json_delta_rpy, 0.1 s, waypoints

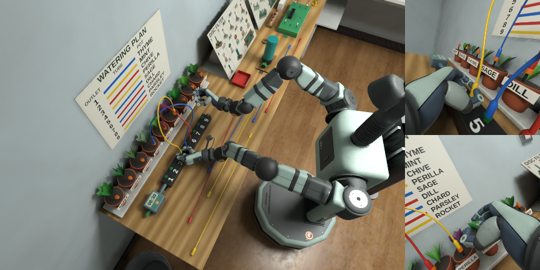R 699 -171 205, 91 39 -13, 41 -90 13, 11, tips 15 23 90, 14 56 91, 6 36 62, -9 34 55. L 737 27 46, 86 -41 -30, -47 -87 -16, 0, tips 19 -30 90, 16 -47 91, 6 -38 53, -9 -37 46. Base. Camera 527 516 1151, 9 -47 -88, -98 -18 -1

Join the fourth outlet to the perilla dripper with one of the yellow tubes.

{"right": {"position": {"x": -0.5, "y": 0.3, "z": 0.8}, "grip": 0.14, "thumb": {"thumb_x": 0.4, "thumb_y": -0.9, "thumb_z": 0.3}, "index": {"index_x": -0.1, "index_y": 0.4, "index_z": 0.9}, "middle": {"middle_x": 0.0, "middle_y": 0.3, "middle_z": -0.5}, "ring": {"ring_x": 0.0, "ring_y": 0.2, "ring_z": -0.5}}, "left": {"position": {"x": 0.4, "y": 1.0, "z": 2.7}, "rotation": {"roll": -0.4, "pitch": -0.1, "yaw": 0.0}, "thumb": {"thumb_x": -1.3, "thumb_y": -19.8, "thumb_z": -12.4}, "index": {"index_x": 5.0, "index_y": 20.0, "index_z": -15.1}, "middle": {"middle_x": 0.0, "middle_y": 0.0, "middle_z": -0.1}, "ring": {"ring_x": 0.1, "ring_y": -0.1, "ring_z": 0.1}}, "base": {"forward": 0.1, "left": 0.0, "turn_left": 0.0}}
